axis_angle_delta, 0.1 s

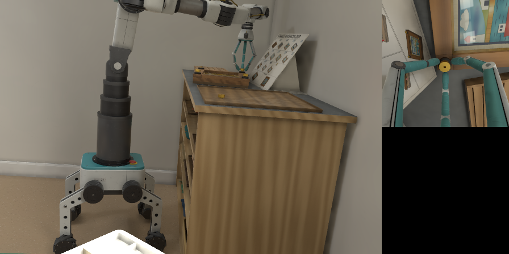R 661 132 868, 0 0 -100, -63 78 0, 30, tips 0 -21 199, 19 11 199, -19 11 200. Base. Camera -66 -1784 1016, 23 94 -23, 97 -22 8

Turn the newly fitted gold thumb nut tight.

position: -0.1 -0.1 0.0; rotation: 0.00 0.00 1.00 38.0; gripper: 3.2; thumb: 0.0 -0.1 0.0; index: 0.0 0.0 0.0; middle: -0.1 0.0 0.0
base: 0.0 0.0 0.0
